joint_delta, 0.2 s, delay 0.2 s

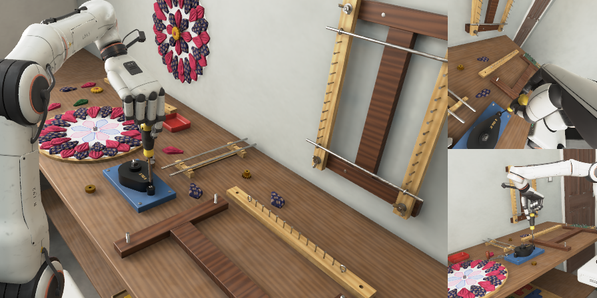R joints -45 9 83 -88 142 68, 461 225 1032, 2 -4 -100, 13 -99 4, 12, tips 24 43 176, 22 89 178, 9 64 89, -14 62 79, -31 59 72. Torso joints 335. Base. Camera -7 -596 1524, 58 64 -50, 76 -64 5

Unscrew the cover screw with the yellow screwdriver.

R487448570574353521488t503536487i507464485m500500500r500500500l501499501 B500500500
